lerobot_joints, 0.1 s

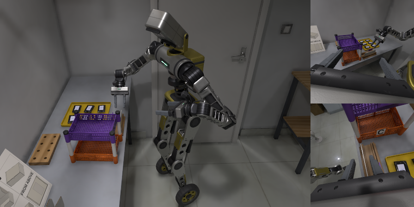R joints 25 42 -38 125 -121 71 -11, 391 -78 152, 28 58 -76, 91 -42 0, 42. L joints -30 36 64 132 -55 83 -54, 274 309 345, 56 -79 -27, -83 -54 -14, 110. Torso joints 473. Base. Camera 760 1219 1070, -36 -75 -56, -90 44 -1
{"right_j1.pos": 24.6, "right_j2.pos": 42.0, "right_j3.pos": -38.2, "right_j4.pos": 124.7, "right_j5.pos": -121.0, "right_j6.pos": 70.5, "right_j7.pos": -11.0, "right_grip.pos": 38, "left_j1.pos": -30.4, "left_j2.pos": 35.6, "left_j3.pos": 64.4, "left_j4.pos": 132.0, "left_j5.pos": -55.5, "left_j6.pos": 83.0, "left_j7.pos": -53.6, "left_grip.pos": 100, "t1.pos": 472.9, "forward.pos": 0.0, "left.pos": 0.0, "turn_left.pos": 0.0}

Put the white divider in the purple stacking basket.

{"right_j1.pos": 21.6, "right_j2.pos": 44.0, "right_j3.pos": -37.7, "right_j4.pos": 123.5, "right_j5.pos": -119.8, "right_j6.pos": 67.5, "right_j7.pos": -15.3, "right_grip.pos": 38, "left_j1.pos": -30.4, "left_j2.pos": 35.5, "left_j3.pos": 64.4, "left_j4.pos": 132.0, "left_j5.pos": -55.5, "left_j6.pos": 83.0, "left_j7.pos": -53.7, "left_grip.pos": 100, "t1.pos": 473.2, "forward.pos": 0.1, "left.pos": 0.1, "turn_left.pos": 0.0}
